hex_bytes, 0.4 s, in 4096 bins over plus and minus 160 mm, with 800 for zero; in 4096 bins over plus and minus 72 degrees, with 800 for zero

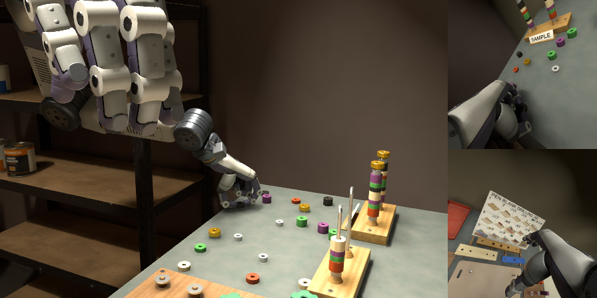R -73 32 258, 0 100 0, 69 0 -72, 96, tips 15 -12 123, 21 106 124, 4 106 125, -13 107 122, -28 104 102. L 35 385 923, 0 100 0, -92 0 -40, 8, tips 18 -30 106, 18 -63 108, 7 -44 66, -10 -41 59, -21 -40 53. Camera 387, 0 25 97, 100 0 0

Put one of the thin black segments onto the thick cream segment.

800800800800800800000800800800800800800800800800800800800800800800B1381660D800800800FFF8008008008008008008007F37EE7F47F87EF7FA7F47F7
